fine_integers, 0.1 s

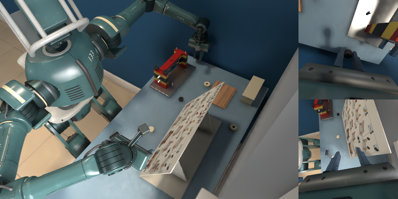R 458 -90 278, -7 57 -82, 100 5 -5, 50. L 308 601 50, -1 0 -100, -100 -8 1, 24. Base. Camera 695 -306 950, -39 46 -80, 81 58 -7
45770,-9041,27810,-18260,-18824,-5153,5035,30791,60148,5018,23008,-21288,-74,2446,0,0,0

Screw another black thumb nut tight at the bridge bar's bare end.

45759,-9046,27814,-18268,-18823,-5162,5035,29646,59180,9418,25021,-18873,-63,1360,-11,-20,0
